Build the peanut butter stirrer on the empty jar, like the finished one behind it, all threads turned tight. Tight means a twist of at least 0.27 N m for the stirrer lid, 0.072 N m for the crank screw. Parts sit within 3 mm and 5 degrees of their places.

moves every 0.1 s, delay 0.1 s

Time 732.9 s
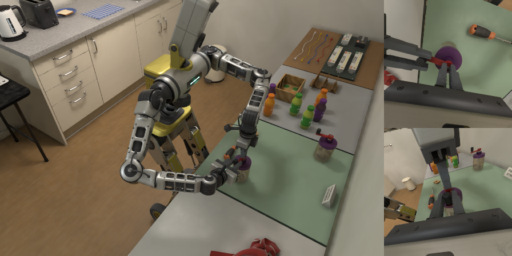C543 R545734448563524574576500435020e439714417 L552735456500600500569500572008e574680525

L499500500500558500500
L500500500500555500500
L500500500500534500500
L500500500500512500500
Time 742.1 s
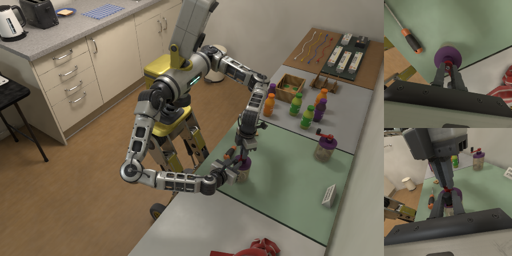C543 R545734448563525574576500435020e439714417 L552735456500600500526500403016e573687524

hold
L500500500500500500500
hold
hold
L500500500500504500500
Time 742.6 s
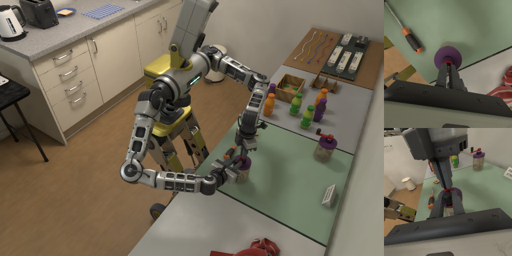C543 R545734448563524574576500435020e439714417 L552735456500600500526500403008e573687524

L500500500500525500500
L500500500500547500500
L500500500500556500500
L500500501500558500500
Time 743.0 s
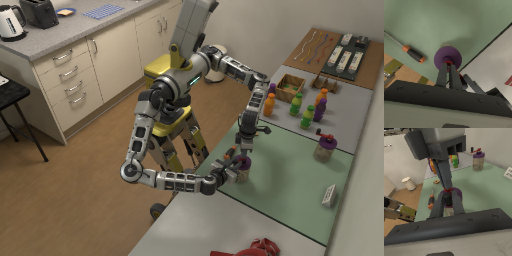C543 R545734448563524574576500435020e439714417 L552735456500600500478500402008e574686524

L500500501500558500500
L500500500500559500500
L500500500500559500500
L500500500500558500500
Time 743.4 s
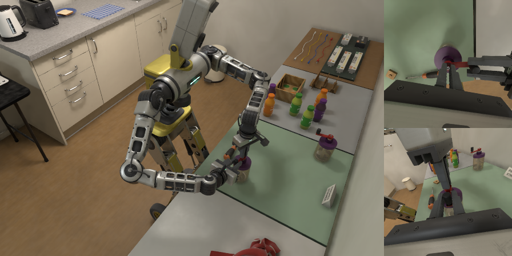C543 R545734448563524574576500435020e439714417 L552735456500600500410500456008e574684525

L500500500500558500500
L500500500500559500500
L500500500500559500500
L500500500500558500500
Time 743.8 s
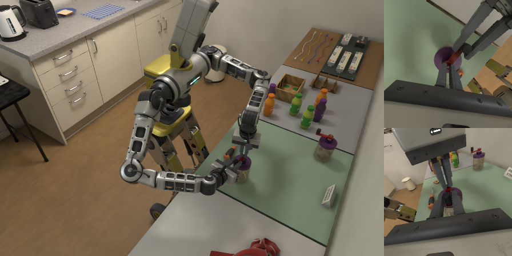C543 R545734448563524574576500435020e439714417 L552735456500600500409500542008e574683525

L500500500500558500500
L500500500500559500500
L500500500500559500500
L500500500501559500500
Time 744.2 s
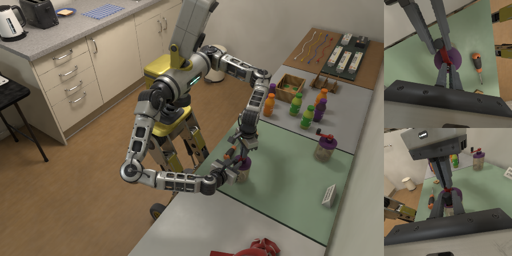C543 R545734448563524574576500435020e439714417 L552735456500600499476501597008e575681525

L500500500501558500500
L500500499500558500500
L500500500500559500500
L499500500500559500500
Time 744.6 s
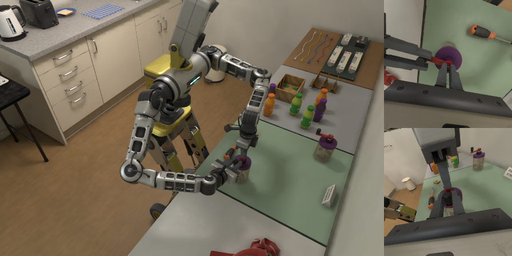C543 R545734448563524574576500435020e439714417 L552735456500600500569500572008e574680525

L499500500500558500500
L500500500500554500500
L500500500500534500500
L500500500500512500500
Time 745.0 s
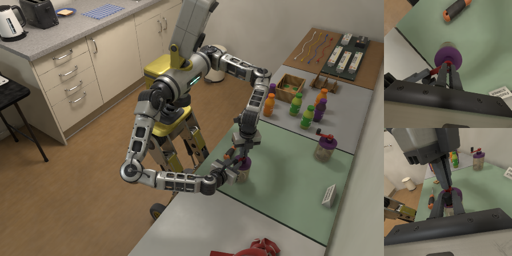C543 R545734448563524574576500435020e439714417 L552735456500600500599500511008e574680525

hold
hold
L500500500500500500510
L500500500500500500508
hold
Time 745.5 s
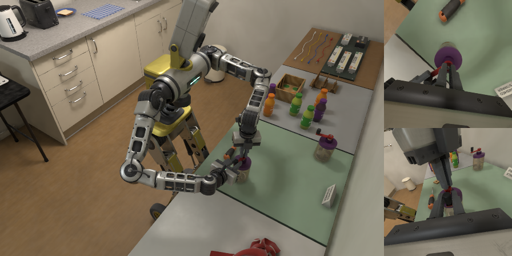C543 R545734448563524574576500435020e439714417 L552735456500600500600500506017e574680525

hold
L500500500500496500500
L500500500500476500500e500505501
L500500500500455500500
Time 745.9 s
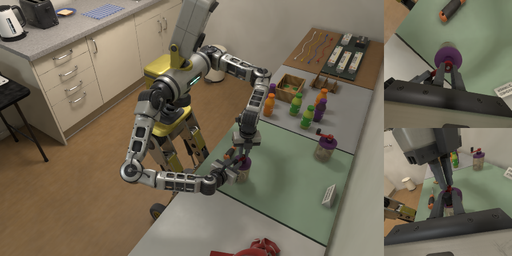C543 R545734448563524574576500435020e439714417 L552735456500600500599500514016e574680525

L500500500500446500500
L501500500500444500500
L500500500500444500500
L500500500500444500500
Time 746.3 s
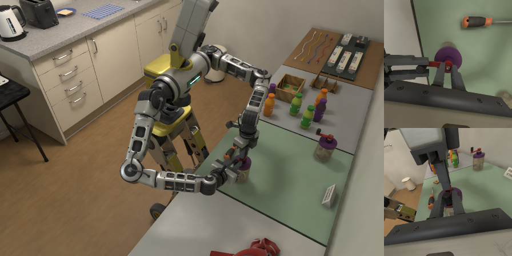C543 R545734448563524574576500435020e439714417 L552735456500600500558500581016e574681525

L500500500500443500500
L500500500500443500500
L500500500500444500500
L500500500500444500500
